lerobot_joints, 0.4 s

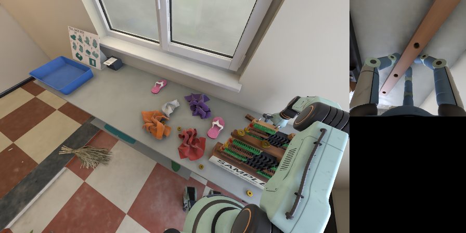R joints 34 66 55 5 53 1, 524 -371 24, -1 1 -100, 79 -61 -1, 31, tips 0 -27 147, 17 13 145, -18 13 145. Torso joints 277. Base. Camera 42 219 774, 54 8 -84, 14 -99 0
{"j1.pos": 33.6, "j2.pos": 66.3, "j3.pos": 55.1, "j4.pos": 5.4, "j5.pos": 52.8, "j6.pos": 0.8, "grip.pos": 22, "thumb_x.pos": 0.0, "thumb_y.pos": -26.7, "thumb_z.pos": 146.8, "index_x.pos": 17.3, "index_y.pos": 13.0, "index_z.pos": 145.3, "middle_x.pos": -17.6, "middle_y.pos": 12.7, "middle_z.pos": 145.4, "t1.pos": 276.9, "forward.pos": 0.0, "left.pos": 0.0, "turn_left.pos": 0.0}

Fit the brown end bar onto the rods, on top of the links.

{"j1.pos": 34.8, "j2.pos": 55.1, "j3.pos": 62.1, "j4.pos": 5.3, "j5.pos": 57.0, "j6.pos": 0.0, "grip.pos": 11, "thumb_x.pos": 0.0, "thumb_y.pos": -17.3, "thumb_z.pos": 143.7, "index_x.pos": 16.3, "index_y.pos": 6.0, "index_z.pos": 144.3, "middle_x.pos": -16.6, "middle_y.pos": 5.7, "middle_z.pos": 144.4, "t1.pos": 277.1, "forward.pos": -0.1, "left.pos": -0.1, "turn_left.pos": 0.0}
